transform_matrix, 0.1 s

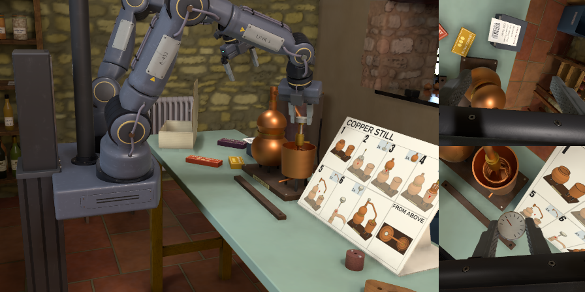R 546 -264 282, 31 31 -90, 70 -71 0, 36. L 579 209 368, 42 8 -90, 89 16 43, 110. Base. Camera -143 -1334 546, 36 89 -27, 93 -37 3
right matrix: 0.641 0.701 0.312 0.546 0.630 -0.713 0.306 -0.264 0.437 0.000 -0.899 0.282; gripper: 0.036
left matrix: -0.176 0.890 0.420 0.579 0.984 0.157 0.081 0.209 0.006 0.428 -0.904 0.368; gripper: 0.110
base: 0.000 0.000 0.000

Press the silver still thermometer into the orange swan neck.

right matrix: 0.640 0.702 0.313 0.553 0.630 -0.713 0.309 -0.215 0.440 -0.001 -0.898 0.305; gripper: 0.001
left matrix: -0.270 0.872 0.409 0.574 0.963 0.242 0.120 0.262 0.005 0.426 -0.905 0.368
